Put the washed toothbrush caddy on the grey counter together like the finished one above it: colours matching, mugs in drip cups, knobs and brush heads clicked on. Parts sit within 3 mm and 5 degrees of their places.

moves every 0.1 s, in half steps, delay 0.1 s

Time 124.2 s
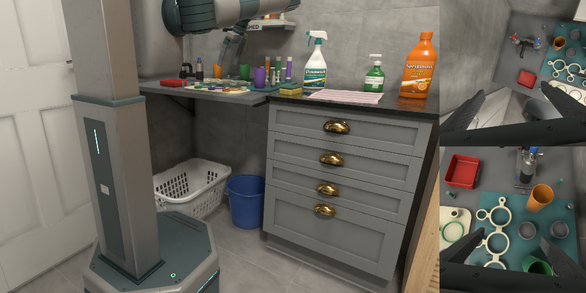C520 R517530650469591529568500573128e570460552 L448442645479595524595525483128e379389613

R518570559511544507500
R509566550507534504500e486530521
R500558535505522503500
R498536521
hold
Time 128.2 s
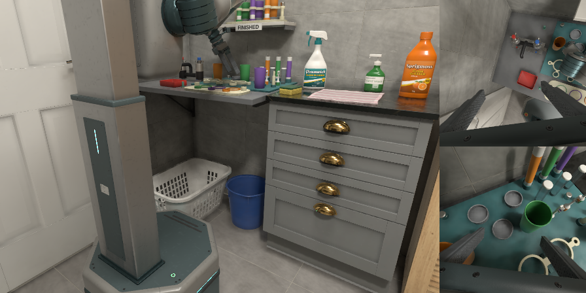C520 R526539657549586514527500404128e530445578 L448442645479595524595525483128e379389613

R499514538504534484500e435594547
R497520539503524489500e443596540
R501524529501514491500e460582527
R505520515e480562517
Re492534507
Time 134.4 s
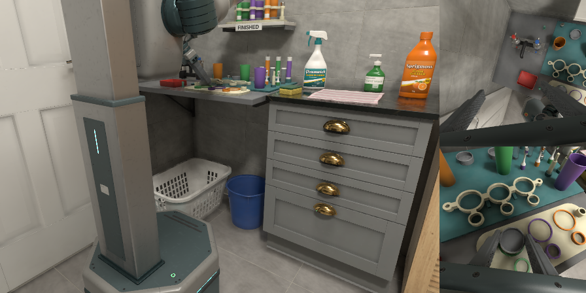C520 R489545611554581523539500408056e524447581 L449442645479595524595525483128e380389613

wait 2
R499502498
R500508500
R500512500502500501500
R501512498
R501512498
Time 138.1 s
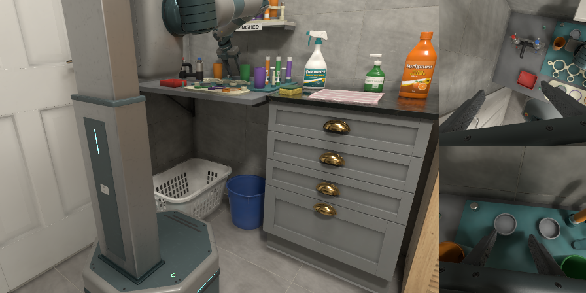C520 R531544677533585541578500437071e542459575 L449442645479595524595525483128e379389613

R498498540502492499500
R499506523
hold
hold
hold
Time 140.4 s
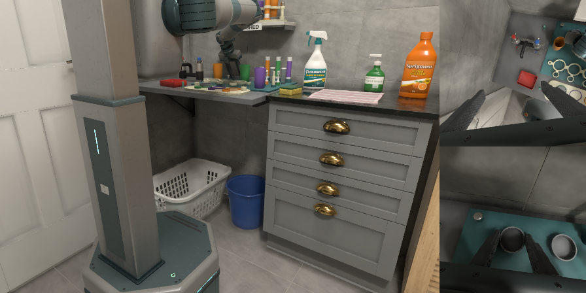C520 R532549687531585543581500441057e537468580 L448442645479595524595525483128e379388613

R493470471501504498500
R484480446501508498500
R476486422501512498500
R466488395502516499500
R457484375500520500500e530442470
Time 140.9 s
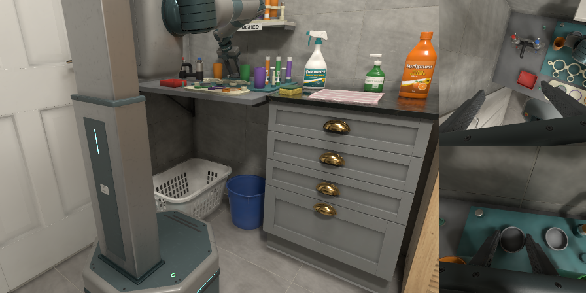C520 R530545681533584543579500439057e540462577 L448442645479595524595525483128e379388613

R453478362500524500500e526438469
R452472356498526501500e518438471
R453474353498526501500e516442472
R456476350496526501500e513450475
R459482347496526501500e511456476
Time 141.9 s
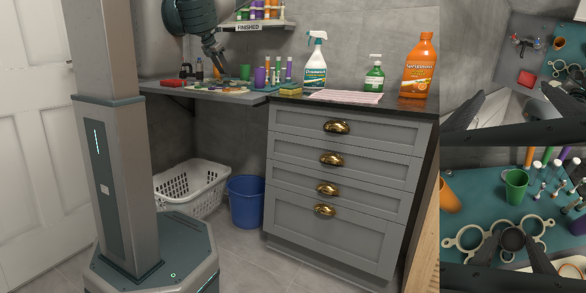C520 R514538626544584530555501417057e547441567 L448442645479595524595525483128e379389613

R465516366498524501500e488498508
R470522388498520501500
R479528417498516501500
R485534446
R493532471
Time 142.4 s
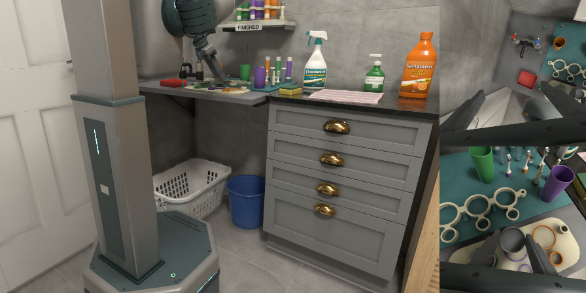C520 R507541602548585523542501409057e545441568 L448442645479595524595525484128e380389613

hold
hold
R500502494
hold
hold
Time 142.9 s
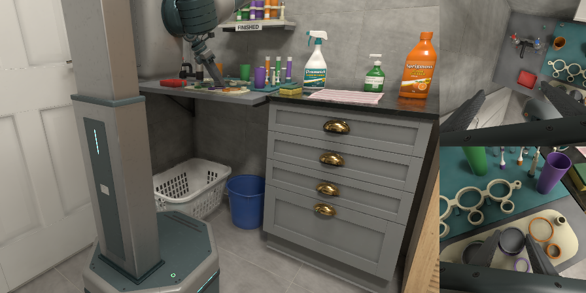C520 R506546599548585522540500408057e544444570 L448442645479595524595525483128e380389613

hold
R499502498
R499508498
R499512498
R499512498
R499512498
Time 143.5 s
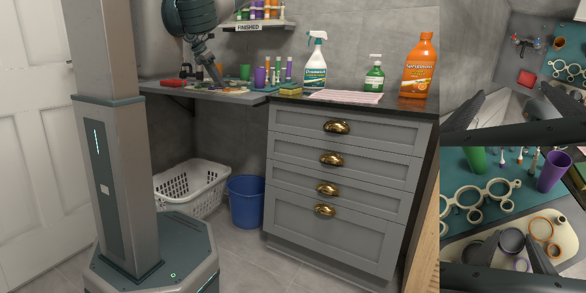C520 R506547598548585521540500408057e544445570 L448442645479595524595525483128e380389613

R499510498
hold
hold
hold
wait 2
R501500498500500500515
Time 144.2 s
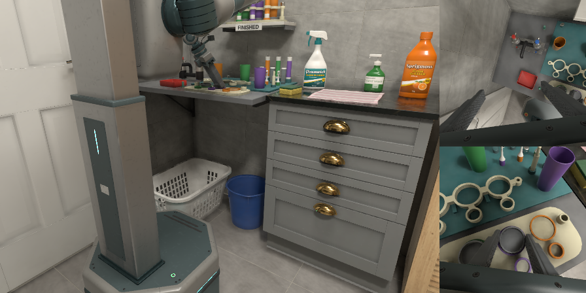C520 R506549598549585521540500408057e544447571 L448442645479595524595525483128e380389613

hold
hold
hold
R499488498
R499468498
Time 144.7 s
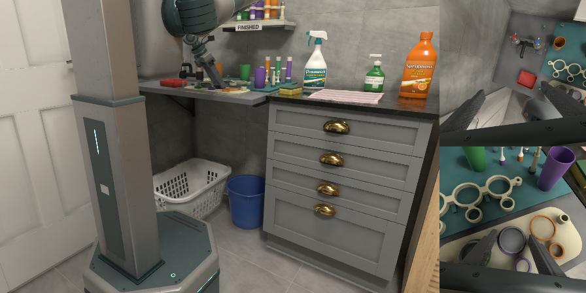C520 R506549598549585521540500408072e544447571 L448442645479595524595525483128e380389613

R511448501499498502500e518458471
R529434506497494505500
R558430512495490510500
R584426520494484514500
R606428526491482517500
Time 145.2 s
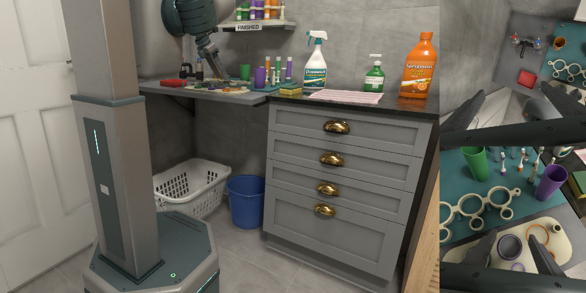C520 R511539600545587521543500410072e549439564 L448442645479595524595525483128e380389613

R620432530489478520500e615480364
R629440532489476520500e606494367
R631446533489476520500e593506375
R635458532489474520500e580522392
R637470531487474519500
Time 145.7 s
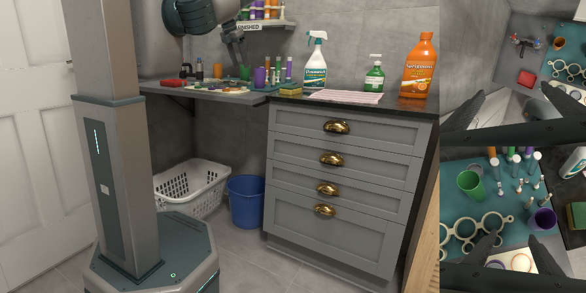C520 R535527607530593520556499417072e571436539 L449442645479595524595525483128e379389613

R635488530487476519500
R623510525488478516500
R598530520491482511500
R564540512
R533538506497492503500
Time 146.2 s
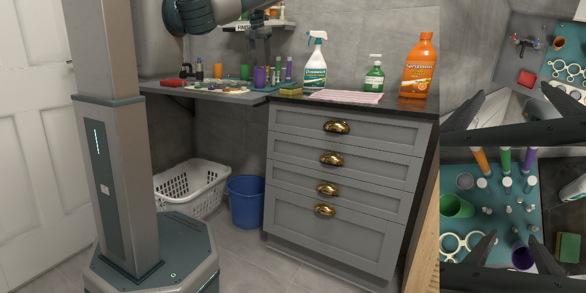C520 R559527612516598515568500427072e582443526 L449442645479595524595525483128e379389613

R513524502
hold
hold
hold
hold
hold
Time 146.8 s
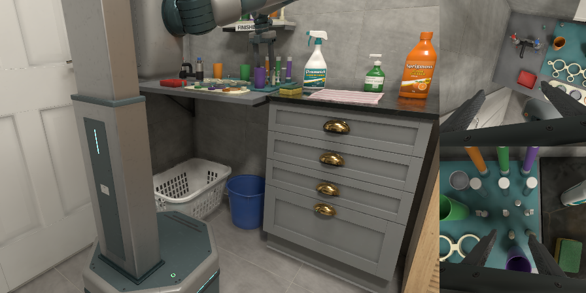C520 R562531613515598514570500428072e583447526 L449442645479595524595525483128e379389613

hold
R496498499
hold
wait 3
R499498498500500500464
hold
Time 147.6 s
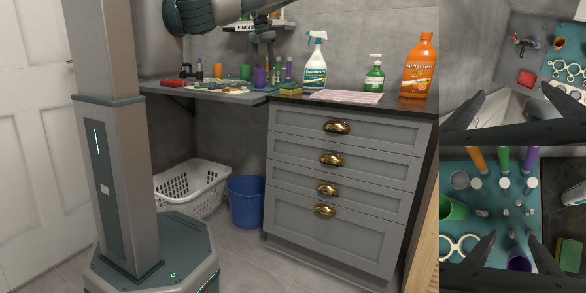C520 R562531613515598514570500428072e583447526 L449442645479595524595525483128e379389613

hold
hold
R498506499
R498518499502500499500
R498538499
R499556498e502524512
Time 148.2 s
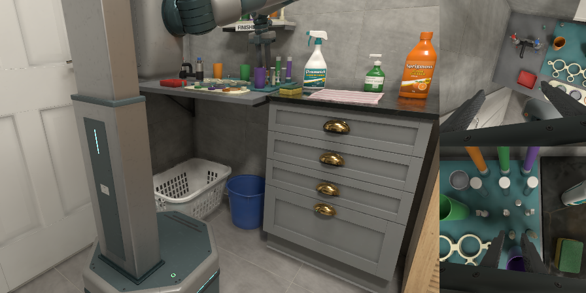C520 R562533613515598514570500428036e583449526 L449442645479595524595525483128e379389613

R499562498e502530514
R499556498
R498540499
R498524499
hold
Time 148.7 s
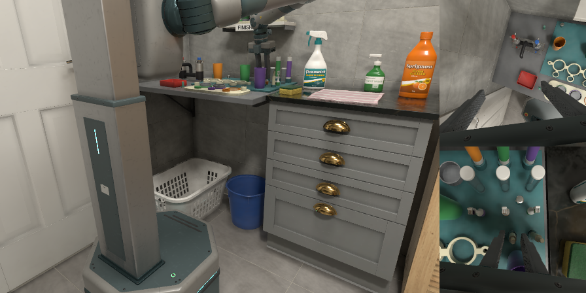C520 R562543613515598515570500428036e584453528 L449442645479595524595525483128e379389613

hold
hold
hold
R499498498500500500475
hold
hold
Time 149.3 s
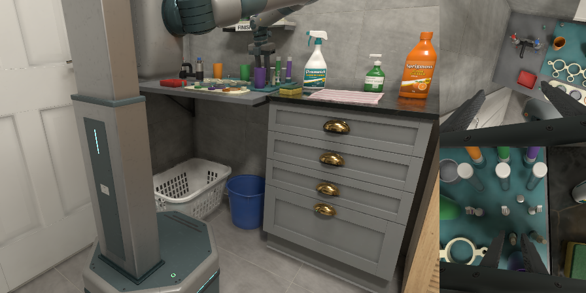C520 R562544613515598515570500428027e584454528 L449442645479595524595525483128e379389613

hold
R499488498
R499472498
R496452499499502498500
R489434499499506498500
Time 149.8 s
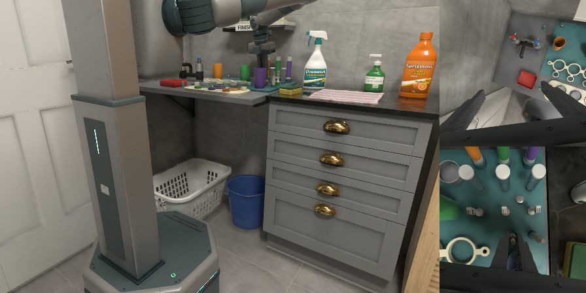C520 R562542613515598515570500428014e584453528 L449442645479595524595525483128e379389613

R479418498501512498500
R463400495501522498500
R450394486501530498500e471430509
R439400471501536498500e467426508
R435420453499540498500
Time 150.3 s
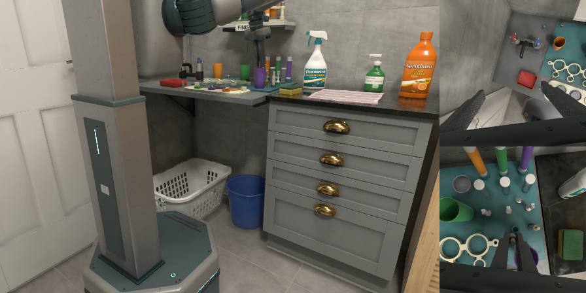C520 R556525612518597514560500420014e581444528 L449442645479595524595525484128e379389613

R433448431500542500500
R435478411498544501500
R436506394499546502500
R440532387499548502500e504488480
R441554384499548502500e507500488
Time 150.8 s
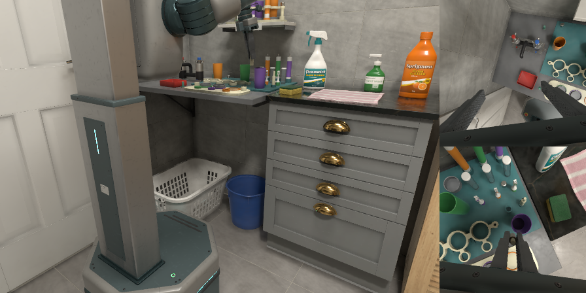C520 R544518598521597508534500406014e578433525 L449442645479595524595525483128e380389613

R448570392499544502500e507510496
R456580405499538502500
R467578426499530502500
R477570453
R487552472499510502500
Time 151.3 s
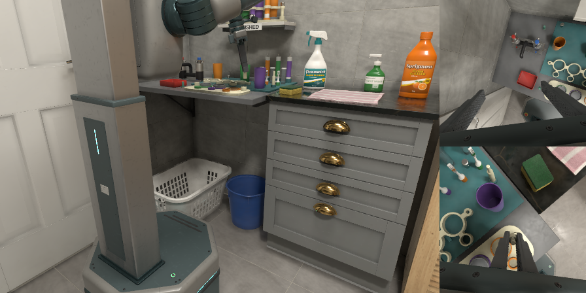C520 R535534578522598502507500400014e579437525 L449442645479595524595525484128e380389613

R494530487
hold
hold
hold
hold
hold
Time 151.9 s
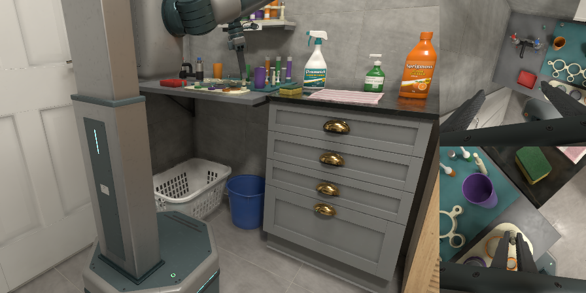C520 R534538577521598501506500400014e580439526 L449442645479595524595525483128e380389613

R498502499
R498506499502500499500
R498512499
R499518498
R499528498
R499534498
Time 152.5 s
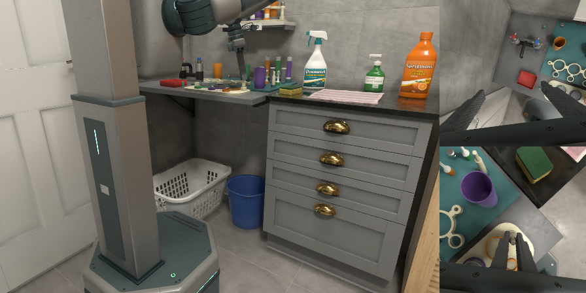C520 R534540577521598502506501400014e580441527 L449442645479595524595525483128e380389613

R499528498
hold
hold
hold
R498500499500500500521
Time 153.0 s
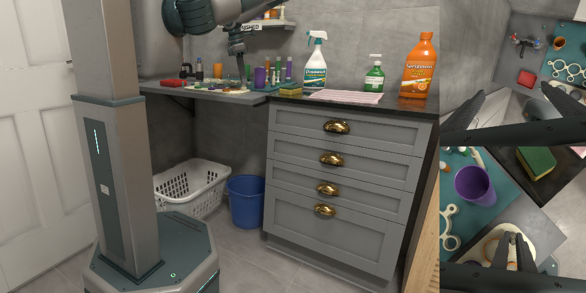C520 R534544577521598502505501400014e581444528 L449442645479595524595525483128e380389613

hold
hold
R499498498
R499494498e498492501
R499478496
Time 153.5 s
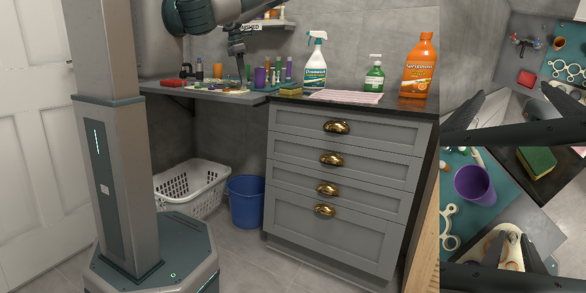C520 R534544577521598502505500400035e581444528 L449442645479595524595525483128e380389613

R499458498
R498432499
R500416500
R513416509500496500500
R531428520499492498500e496466468
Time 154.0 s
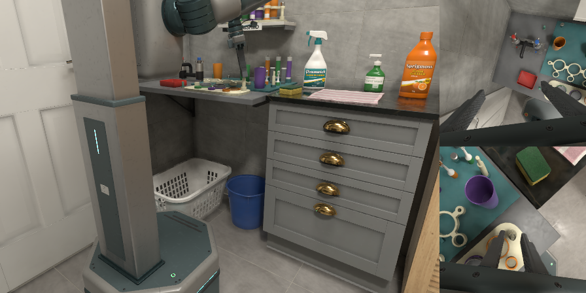C520 R534534577521598502506501400035e580438525 L449442645479595524595525483128e379388613

R560442540499484496500e503482470
R585454558499478496500e508494472
R606466572500472494500e514510477
R616478579500470494500e514518485
R619492583502468493500e515528493
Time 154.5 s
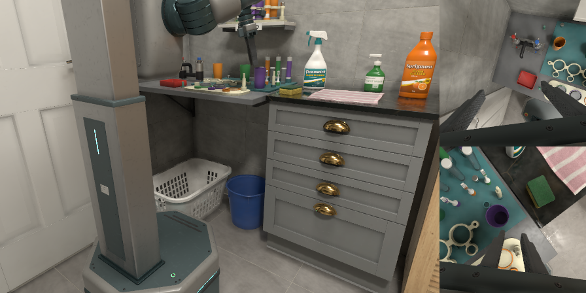C520 R548524587523597504518500402035e581434519 L449442645479595524595525483128e380389613

R619502583502468493500e515532500
R611516575504472493500
R597528564504476493500
R568538546503482495500
R542540529
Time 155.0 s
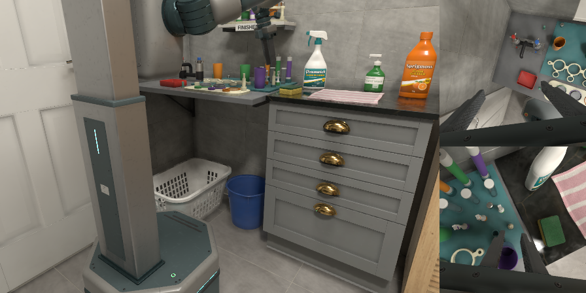C520 R570526602525596509537500407035e583440519 L449442645479595524595525483128e379389613

R519530513501494498500
hold
hold
hold
hold
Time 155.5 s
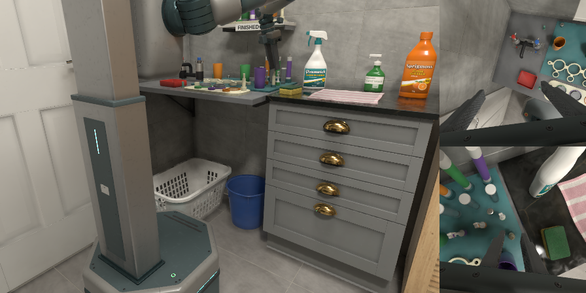C520 R573530605525596511540500408035e585444520 L449442645479595524595525483128e379389613

hold
R499514498
R499528498
R499550498
R498562501
R498562499e504530513
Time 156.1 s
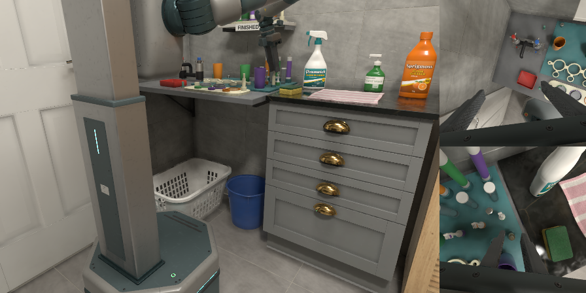C520 R574534605526596511540500408035e585446521 L449442645479595524595525483128e379389613

R498552499502498499500
R499530498
R498514499
R499504498500500500500
hold
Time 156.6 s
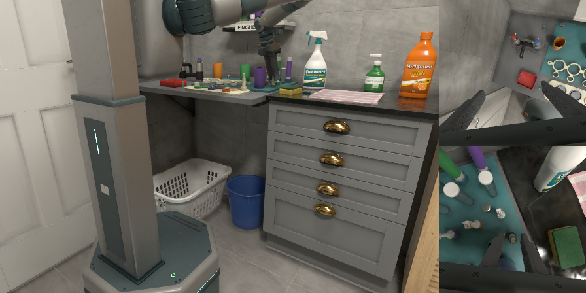C520 R574544605526596512541500409035e586451522 L449442645479595524595525483128e379389613

hold
hold
R498498499500500500475
hold
hold
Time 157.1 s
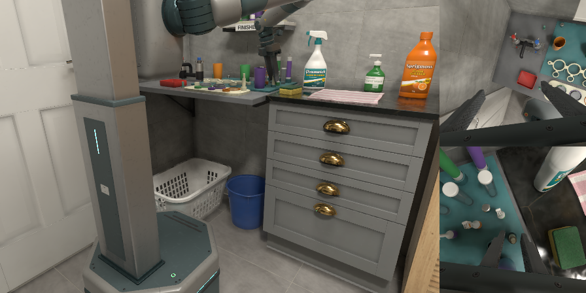C520 R574544605525596511541500409027e586451522 L449442645479595524595525483128e379389613

hold
R499496498
R499486498
R499476498
R498468499
R496464499
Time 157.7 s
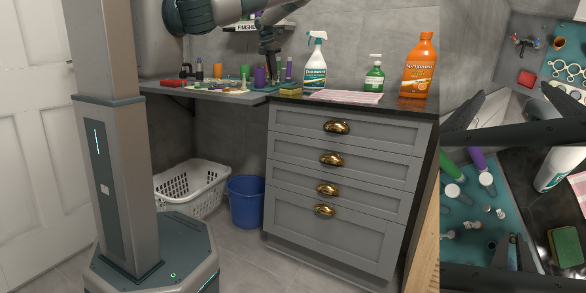C520 R574541605525596511541500409014e586450522 L449442645479595524595525483128e379389613

R489464505
R481466512
R467466521
R451468530
R431468540e466476559
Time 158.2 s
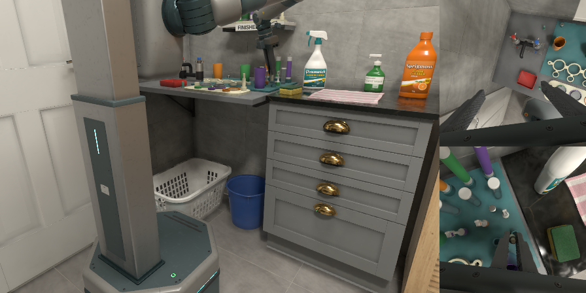C520 R570536607525596511541500409014e584447523 L449442645479595524595525484128e379389613

R410470547e457472570
R388472545501500498500
R372478539
R360482528
R353488520
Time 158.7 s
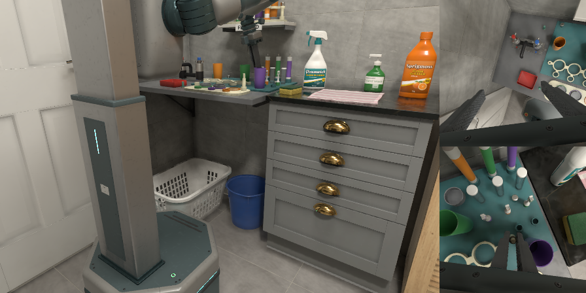C520 R551531616527596512541500409014e576442536 L449442645479595524595525484128e379389613

R351490512501500502500
R352492508e428482579
R351494506e422482578
R351496504
R351498504
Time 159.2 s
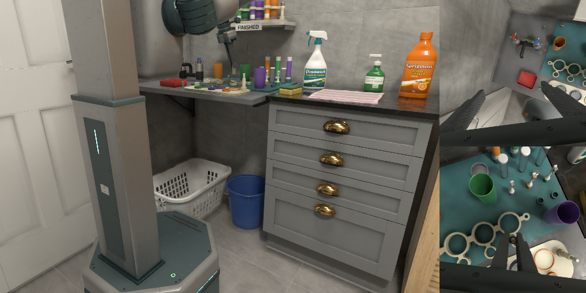C520 R522529618526596512541500409014e562437552 L449442645479595524595525484128e379388613

R350500502501502502500
R354504503
R360506501
R375512501
R391518500
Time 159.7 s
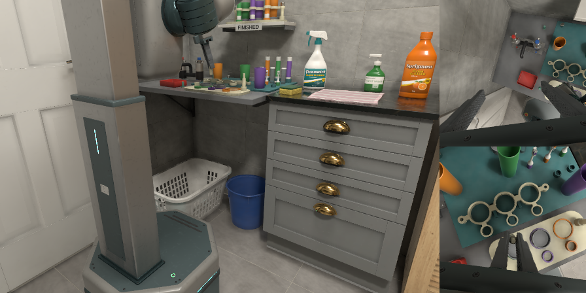C520 R493530619526596512540500408014e544436566 L448442645479595524595525483128e380388613

R414522499e431512542
R434526497
R458528498
R476530497
R489522497
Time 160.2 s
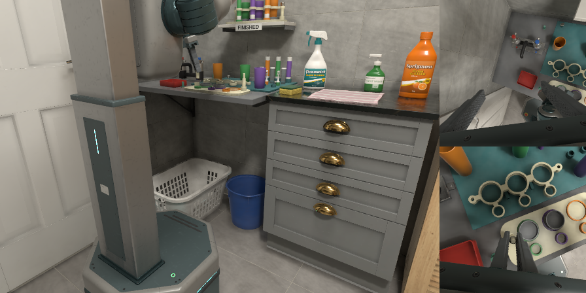C520 R478535620526596511540500408014e530439575 L448442645479595524595525483128e380389613

hold
hold
hold
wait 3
R503498497
hold
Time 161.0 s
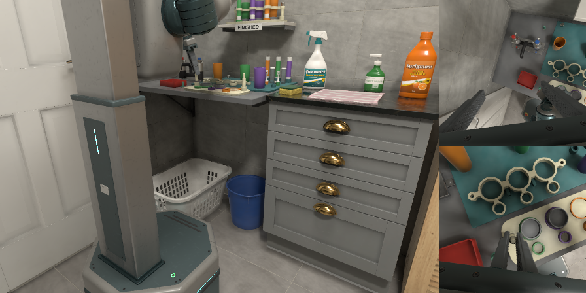C520 R477537620526596512540500408014e529440576 L448442645479595524595525483128e380389613

hold
R501498498
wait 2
R499502498498500501500
R499508498
R501514498
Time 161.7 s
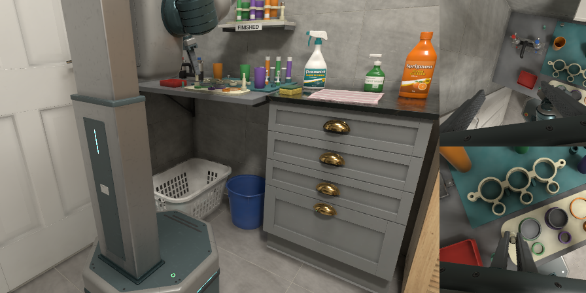C520 R477537620526596511540500408014e530440576 L448442645479595524595525483128e380389613

R501518498
R501526498
R499532496
R499528496
hold
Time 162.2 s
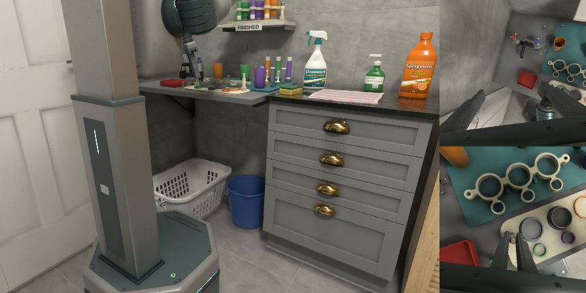C520 R477543620526596511540500408014e529443577 L448442645479595524595525483128e380389613

hold
hold
hold
hold
R501500498500500500540
R501500498500500500540
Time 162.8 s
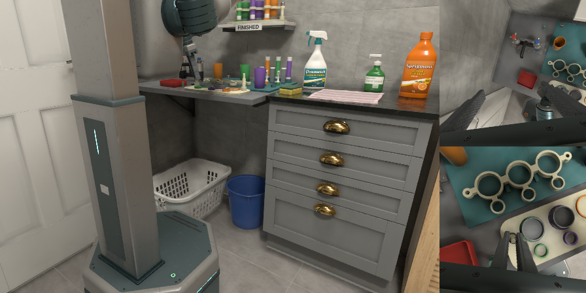C520 R477544620526596511540500408014e529444578 L448442645479595524595525483128e380389613

R501500498500500500540
R501498498500500500523
hold
hold
R499486496
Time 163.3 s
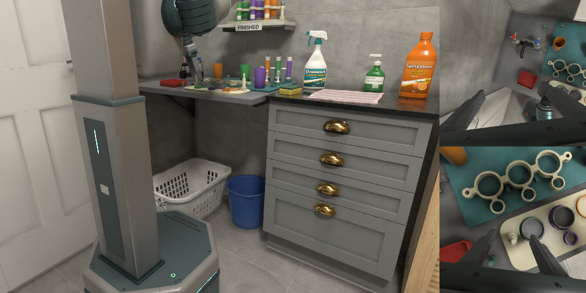C520 R477544620526596511540500408078e529444578 L448442645479595524595525483128e380389613

R499466496
R501442498
R501420498
R513418500501498498500
R528430504503494495500
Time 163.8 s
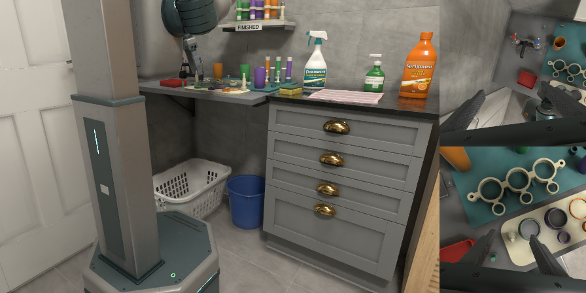C520 R478533620526596511540500408078e530438575 L448442645479595524595525483128e380389613

R560456511505488490500
R592484522509480483500
R620508530512472478500
R635526536515468474500e556504470
R641536536517468474500e561510469
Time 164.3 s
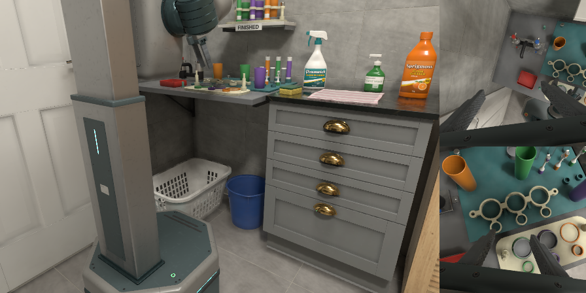C520 R495530625534592521552500415078e538435569 L448442645479595524595525483128e380389613

R641542538517468474500
R639544543518468476500
R636544548518468478500
R633544558518470482500e567542467
R627542568516470485500e561544469
